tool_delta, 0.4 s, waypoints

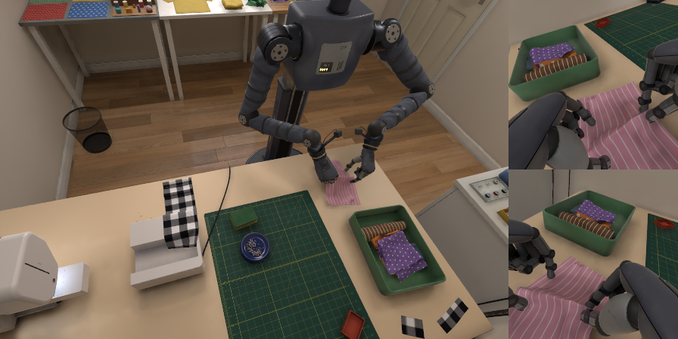R 402 872 599, 40 91 14, 34 0 -94, 0, tips 16 37 125, 16 52 126, 6 45 63, -10 43 56, -22 42 51. L 491 878 627, -42 91 -6, -19 -2 98, 29, tips 15 -16 124, 15 -77 125, 6 -44 74, -10 -41 66, -22 -39 59. Base. Camera 1677, 6 81 58, 100 -8 0

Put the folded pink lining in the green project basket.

Rt499513496i502487496m500500501r500500500l500500500 L490500533500500500499t500500500i500500500m500500499r500500500l501500499 B500500500
